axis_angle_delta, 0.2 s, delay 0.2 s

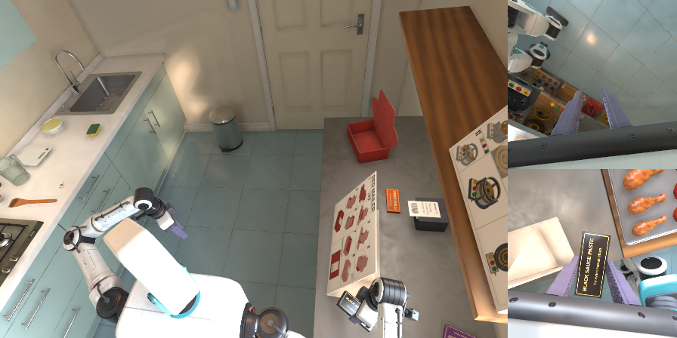R 180 -474 192, 11 22 -97, -88 47 0, 53. L 386 192 227, 10 -14 -98, 71 71 -3, 40. Base. Camera -182 -390 1279, 63 24 -73, 18 -97 -17

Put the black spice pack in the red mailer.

right position: 6.9 11.6 2.3; rotation: 0.93 0.05 -0.37 18.0; gripper: 5.0
left position: 0.0 0.0 -0.1
base: 0.0 0.0 0.0
